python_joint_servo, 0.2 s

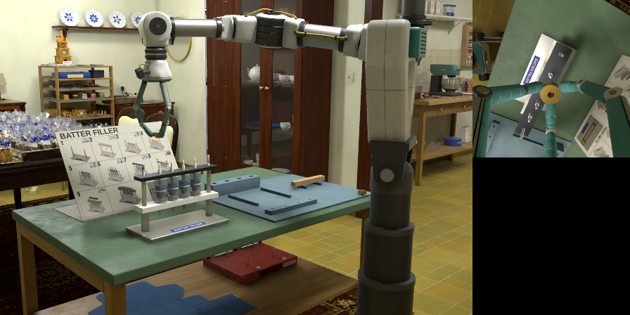R joints 99 3 -98 50 -80 90 -106, 635 80 292, 1 -1 -100, 88 -47 2, 23, tips 0 -19 199, 15 9 199, -16 9 199. Torso joints 460. Base. Camera -200 1322 507, 42 -89 -19, -90 -43 0
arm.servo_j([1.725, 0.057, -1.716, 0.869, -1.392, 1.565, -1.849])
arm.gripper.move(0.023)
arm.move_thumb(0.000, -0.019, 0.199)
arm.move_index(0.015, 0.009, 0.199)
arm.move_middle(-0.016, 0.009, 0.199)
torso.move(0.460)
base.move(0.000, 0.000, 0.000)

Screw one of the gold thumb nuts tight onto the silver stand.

arm.servo_j([1.693, -0.107, -1.725, 0.607, -1.399, 1.565, -1.960])
arm.gripper.move(0.009)
arm.move_thumb(0.000, -0.003, 0.193)
arm.move_index(-0.007, -0.004, 0.190)
arm.move_middle(0.005, -0.003, 0.191)
